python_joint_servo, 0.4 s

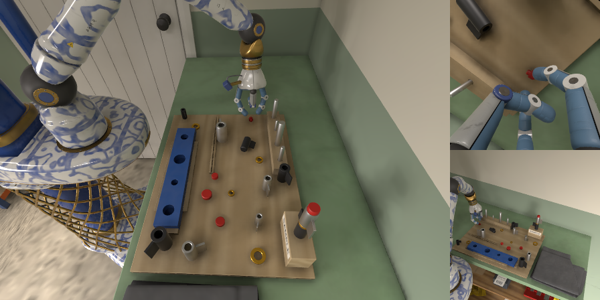R joints -20 44 0 84 -18 57 -66, 574 119 902, 3 -26 -96, -10 96 -26, 36, tips 0 29 102, 18 11 146, -25 14 146. Torso joints 536. Base. Camera 532 -466 1402, -6 64 -76, 100 4 -4
arm.servo_j([-0.354, 0.766, -0.006, 1.461, -0.307, 0.996, -1.144])
arm.gripper.move(0.036)
arm.move_thumb(0.000, 0.029, 0.102)
arm.move_index(0.018, 0.011, 0.146)
arm.move_middle(-0.025, 0.014, 0.146)
torso.move(0.536)
base.move(0.000, 0.000, 0.000)

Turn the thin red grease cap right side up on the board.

arm.servo_j([-0.572, 0.889, -0.155, 1.338, -0.458, 1.180, -0.981])
arm.move_thumb(0.000, 0.029, 0.103)
arm.move_index(0.017, 0.010, 0.146)
torso.move(0.534)
